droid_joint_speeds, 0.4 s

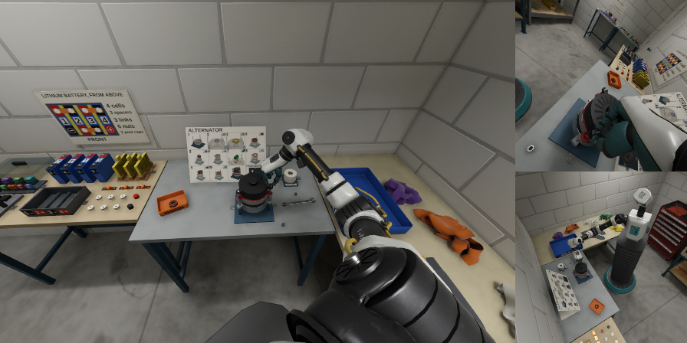R joints 22 49 88 79 -90 -53, 462 -425 185, -1 0 -100, 54 84 -1, 4, tips 15 32 125, 16 58 127, 7 43 74, -9 40 66, -21 39 59. Torso joints 443. Base. Head -37 41. Camera 61 -56 733, 60 -45 -66, -60 -80 0

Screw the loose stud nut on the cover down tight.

[-0.67, 0.20, 0.72, -0.91, 0.84, 2.06, 1.00, 0.002, 0.037, -0.011, 0.006, -0.025, -0.015, 0.000, 0.000, -0.007, 0.000, 0.000, -0.008, 0.002, 0.000, -0.010, 0.000, 0.000, 0.000, 0.000, 0.00, 0.00]
